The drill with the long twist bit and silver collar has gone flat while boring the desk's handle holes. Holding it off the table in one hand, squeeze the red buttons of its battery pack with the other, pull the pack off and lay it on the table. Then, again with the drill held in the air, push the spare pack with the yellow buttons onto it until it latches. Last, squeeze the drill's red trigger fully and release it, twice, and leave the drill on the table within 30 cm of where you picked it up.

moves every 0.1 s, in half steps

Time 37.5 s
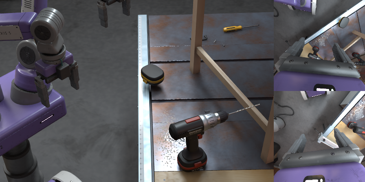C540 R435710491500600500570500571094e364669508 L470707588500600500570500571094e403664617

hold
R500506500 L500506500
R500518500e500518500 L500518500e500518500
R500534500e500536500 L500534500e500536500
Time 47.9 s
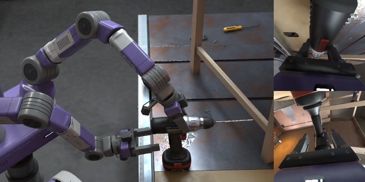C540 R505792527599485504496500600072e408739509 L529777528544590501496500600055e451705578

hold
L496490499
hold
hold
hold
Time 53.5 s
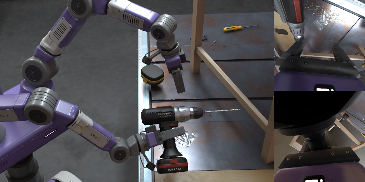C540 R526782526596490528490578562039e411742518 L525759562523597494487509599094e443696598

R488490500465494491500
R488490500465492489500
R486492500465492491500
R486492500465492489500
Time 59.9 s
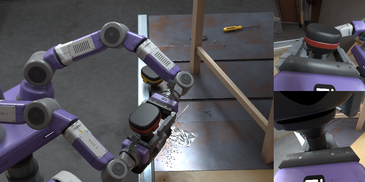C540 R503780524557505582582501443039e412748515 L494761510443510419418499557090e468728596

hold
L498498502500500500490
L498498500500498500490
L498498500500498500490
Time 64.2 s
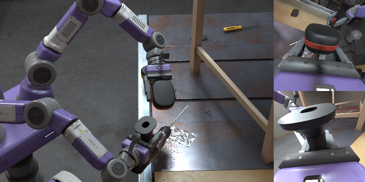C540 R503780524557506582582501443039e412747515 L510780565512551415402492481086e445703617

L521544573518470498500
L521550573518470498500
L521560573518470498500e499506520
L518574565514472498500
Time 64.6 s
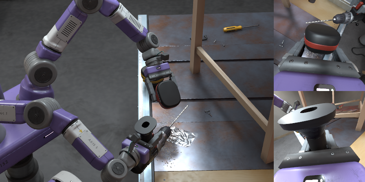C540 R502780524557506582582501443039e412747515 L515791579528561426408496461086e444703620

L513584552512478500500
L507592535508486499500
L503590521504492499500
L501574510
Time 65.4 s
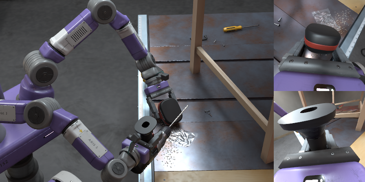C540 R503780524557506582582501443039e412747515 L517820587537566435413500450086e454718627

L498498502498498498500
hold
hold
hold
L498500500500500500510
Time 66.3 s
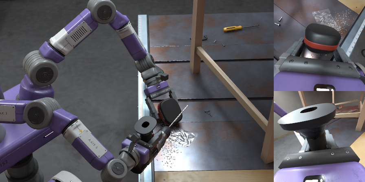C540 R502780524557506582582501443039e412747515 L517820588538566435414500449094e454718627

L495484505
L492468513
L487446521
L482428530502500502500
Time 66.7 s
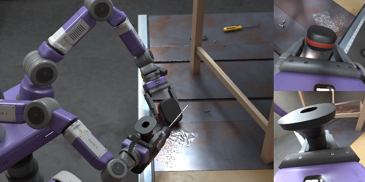C540 R502780524557506582582501443039e412747515 L516814590538566435414500449094e451713627

L480418544509500505500
L480418558517498510500
L481428568524496517500
L482442574528494520500
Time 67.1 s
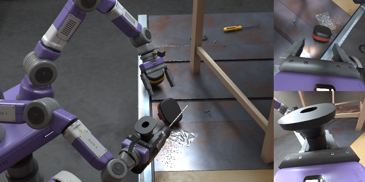C540 R502780524557506582582501443039e412747515 L512797602534576444415500448094e440700621

L484456577529494522500
L484468579531494522500
L483480581533494523500
L484492579531494522500
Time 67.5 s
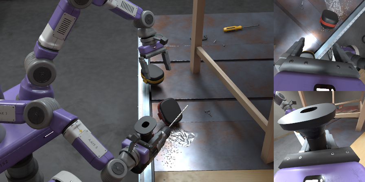C540 R502780524557506582582501443039e412747515 L508790619523591465417499444094e436695618

L482502578531494522500
L482510578531494522500
L482514576532496520500
L483516570530496518500
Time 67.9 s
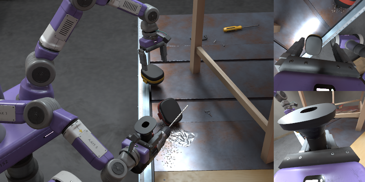C540 R502780524557506582582501443039e412747515 L504791635508599487420499440094e439697617

L487514555522496515500
L491508539515496512500
L493504521509498505500
hold
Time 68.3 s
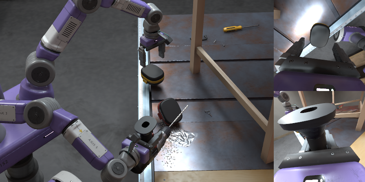C540 R502780524557506582582501443039e412747515 L502793644500600500422500438094e442699617

hold
hold
hold
hold
L500510500
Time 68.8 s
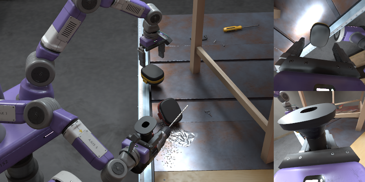C540 R502780524557506582582501443039e412747515 L502794644500600500422500438094e442699617

L500522500
L502538500498502502500
L502548498
L502550498e517520510
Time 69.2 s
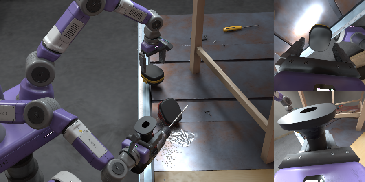C540 R502780524557506582582501443039e412747515 L503802644499600499421499439094e445703618

L498546498
L498538500
L500532500
L498526500
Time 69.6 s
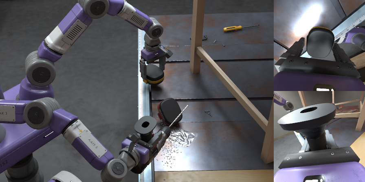C540 R502780524557506582582501443039e412747515 L503811644499600499421499439094e448706619

L498520502
L498512502
hold
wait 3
L500498500500500500460
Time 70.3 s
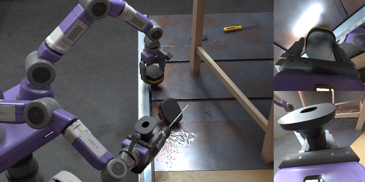C540 R502780524557506582582501443039e412747515 L503813644499600499421499439094e450708620

L500498500500500500460
L500500500500500500460
L498500500500500500460
L500500500500500498490
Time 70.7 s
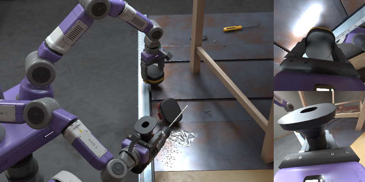C540 R502780524557506582582501443039e412747515 L503813644499600499421499439081e450708620

L500500500500500500490
L500498500500500500490
L500484500
L500464500
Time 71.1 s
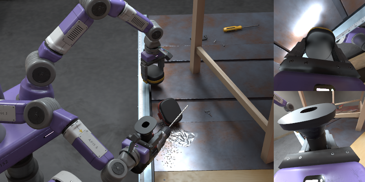C540 R503780524557506582582501443039e412747515 L503812644499600500421499439081e449707619

L499436496500502498500
L498412486500506500500
L499406464502512500500
L501410446502516500500
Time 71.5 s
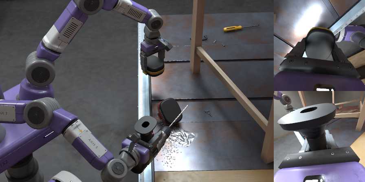C540 R502780524557506582582501443039e412747515 L503796640499600500418500442081e443700617

R498496500 L501420428502522500500
L501430417502526500500
L500436409502530500500
L500436409502528500500
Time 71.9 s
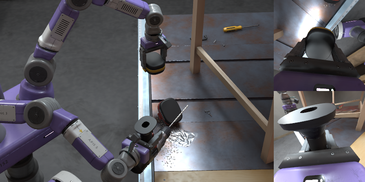C540 R502780524557506582582501443039e412747515 L503782623499600502409500458081e435693612

L500436409502528500500
L502438411502528500500
L502440411502530500500
L502440409502530500500
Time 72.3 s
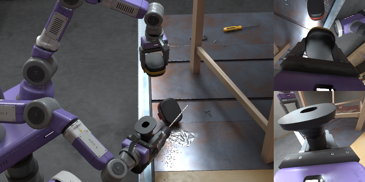C540 R502780524557506582582501443039e412747515 L504769603499600504402500479081e432690609

L500442407502528500500
L500444405502528500500
L501450403500530500500
L501454403502532500500
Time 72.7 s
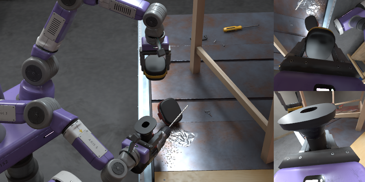C540 R502780524557506582582501443039e412747515 L504759586500600506400500498081e434690604

L499456401502532500500
L499460399502532498500
L501464399502532498500
L501468397502532500500e537524452
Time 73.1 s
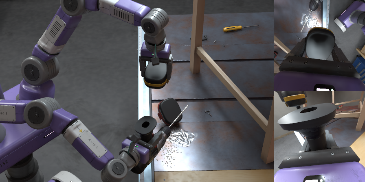C540 R502780524557506582582501443039e412747515 L505750561502600508403500525081e439693595

L502472395502532500500
L499476397502532500500
L494476394502530500500
L486480395502528500500
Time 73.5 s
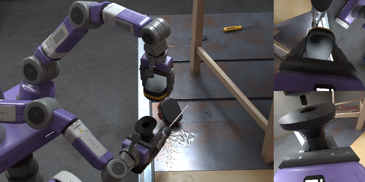C540 R502780524557506582582501443039e412747515 L505745539503600509412499547081e447699581

L473490398500522500500
L464496405500514498500
L458500422500508498500
L460504438
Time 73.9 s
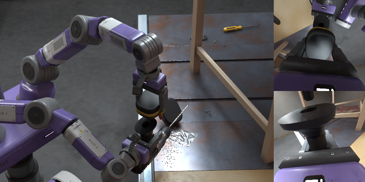C540 R502780524557506582582501443039e412747515 L498745518504599509418498557081e447704567

L467504457
L478502471
L488498486
hold
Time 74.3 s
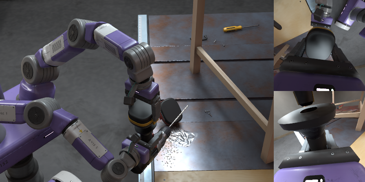C540 R502780524557506582582501443039e412747515 L494746511505599509418499557081e446705563

L498496502500500500500
L498496502
hold
L498496500
L498500500500502500500
L498502502
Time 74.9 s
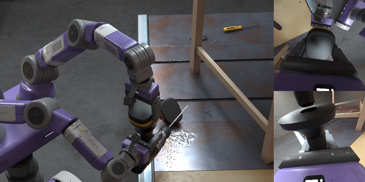C540 R502780524557506582582501443039e412747515 L494747511504600509418498558081e446705563

L498502502
L498500502
L498502502
L498504502
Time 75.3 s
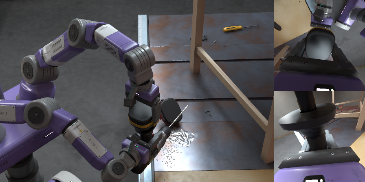C540 R502780524557506582582501443039e412747515 L494748511504600509419498558081e446705564

L498504502
L498504502
L498504502
L498506502
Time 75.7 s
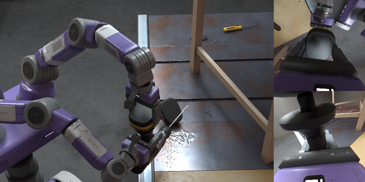C540 R502780524557506582582501443039e412747515 L494750511504600509419498558081e446704565

L498506502
L498506502
L497506504
L498506502
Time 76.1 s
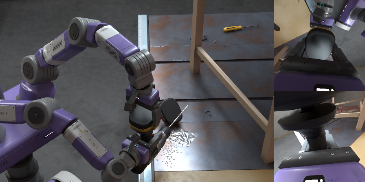C540 R502780524557506582582501443039e412747515 L494753511504600509419498558081e446704566

L498506502
L498506502
L498504502
hold
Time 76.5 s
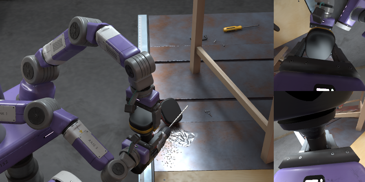C540 R502781524557506582582501443039e412747515 L494754511504600508419499558081e447704566

L498500502
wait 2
L498498502
L498494502
L496492501
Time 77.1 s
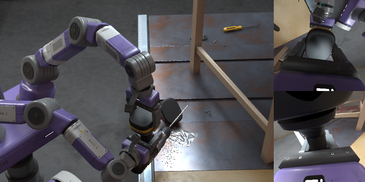C540 R503780524557505582582501443039e412747515 L494754511504600509419499558081e446704566

L496488501
L496488501
L496488499
hold
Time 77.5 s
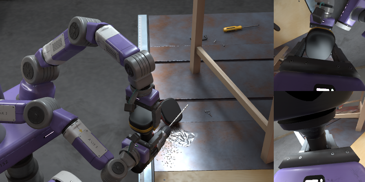C540 R502780524557505582582501443039e412747515 L494753511505600508419499558081e446704566

L496490501
hold
hold
L498494500500500500500
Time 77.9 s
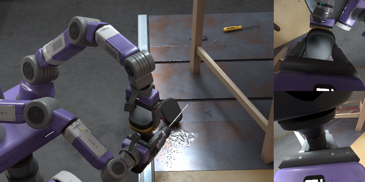C540 R502780524557506582582501443039e412747515 L494753511505600508419499558081e446704566

hold
hold
hold
hold
L498496502500500500512
